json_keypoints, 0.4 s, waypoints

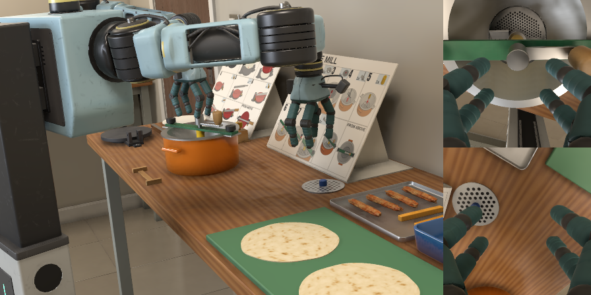R 446 -288 147, 0 0 -100, -97 -24 0, 66, tips 19 -42 131, 19 40 131, -19 40 131, -19 -40 131. L 436 133 159, 0 0 -100, 14 -99 0, 53, tips 18 35 131, 19 -34 131, -19 -34 132, -19 33 132. Base. Camera -517 -1231 490, 59 77 -25, 78 -62 -8
{"right": {"points": [445.7, -288.1, 266.5, 487.4, -277.9, 146.5, 404.1, -298.2, 146.5], "thumb": [18.5, -41.6, 131.3], "index": [18.6, 40.2, 131.0], "middle": [-18.6, 40.4, 131.0], "ring": [-18.6, -40.3, 131.2]}, "left": {"points": [436.3, 132.9, 279.5, 441.2, 96.3, 159.6, 431.1, 168.9, 159.4], "thumb": [18.4, 35.4, 131.3], "index": [18.6, -34.1, 131.4], "middle": [-18.6, -33.6, 131.6], "ring": [-18.6, 33.4, 131.5]}, "base": [0.0, 0.0, 0.000]}

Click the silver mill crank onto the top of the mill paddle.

{"right": {"points": [445.5, -288.6, 266.5, 488.9, -277.9, 146.5, 402.3, -299.0, 146.4], "thumb": [18.5, -42.9, 131.2], "index": [18.6, 42.4, 130.8], "middle": [-18.6, 42.8, 130.8], "ring": [-18.6, -42.7, 131.1]}, "left": {"points": [429.6, 190.0, 338.2, 435.4, 146.0, 218.2, 423.2, 233.6, 218.1], "thumb": [18.4, 42.2, 130.9], "index": [18.6, -42.3, 131.1], "middle": [-18.6, -42.3, 131.3], "ring": [-18.6, 42.2, 131.2]}, "base": [-0.1, -0.2, 0.000]}
